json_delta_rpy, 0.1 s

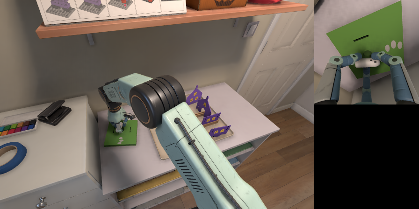R 561 217 37, 0 0 -100, -39 92 0, 29, tips 0 -22 146, 19 10 146, -21 12 146. Base. Camera 52 183 676, 67 -24 -70, -34 -94 0

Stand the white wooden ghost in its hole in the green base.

{"arm": {"position": {"x": -0.2, "y": 0.7, "z": 0.5}, "rotation": {"roll": 0.0, "pitch": 0.0, "yaw": 3.7}, "grip": 0.10, "index": {"index_x": -0.3, "index_y": 1.0, "index_z": -0.1}}}
